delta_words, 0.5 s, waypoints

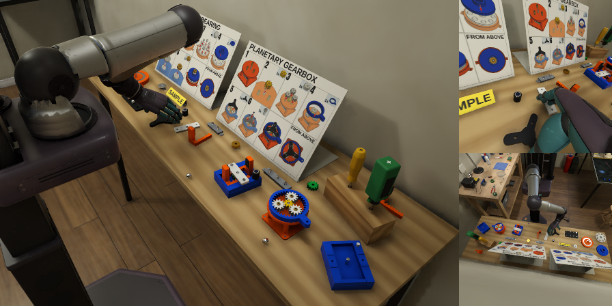R -234 722 1086, 10 92 38, 97 0 -25, 96, tips 15 -18 120, 21 109 123, 4 111 123, -12 112 118, -28 109 99. Base. Camera 762, 0 64 77, 100 0 0

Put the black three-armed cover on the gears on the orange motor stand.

R right 1 near 1 tipaway 0t500500500i500503498r500500500l500500500 B500500500
